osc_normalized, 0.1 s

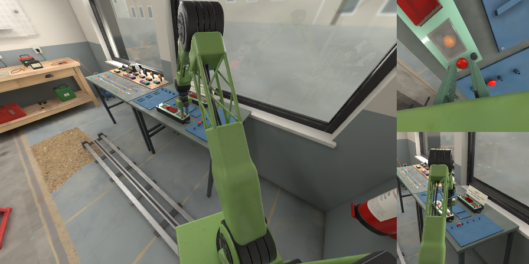R 865 38 883, -1 0 -100, 33 -94 0, 27. Base. Head -16 42. Camera 21 172 1474, 71 -20 -67, -28 -96 0

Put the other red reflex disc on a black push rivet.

[-0.066, -0.085, -0.009, 0.000, -0.001, -0.226, 0.47, 0.000, 0.000, 0.000, 0.000, 0.000]
